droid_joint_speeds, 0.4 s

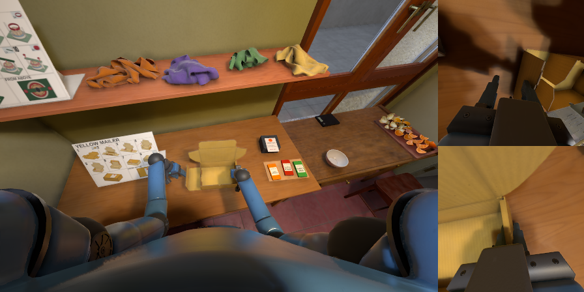R joints -17 -4 85 -9 -50 18, 502 -111 26, 53 4 -85, 6 -100 0, 13. L joints 15 6 82 20 -92 -12, 460 240 51, 2 -36 -93, 5 -93 36, 50. Torso joints 819. Base. Head 0 56. Camera 97 1 913, 56 0 -83, 0 -100 0

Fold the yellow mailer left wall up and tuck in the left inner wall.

[0.00, 0.00, 0.00, 0.00, 0.00, 0.00, 1.00, -0.11, -0.04, 0.16, 0.12, -0.08, 0.15, 0.47, 0.000, 0.000, 0.000, 0.000, 0.00, 0.00]
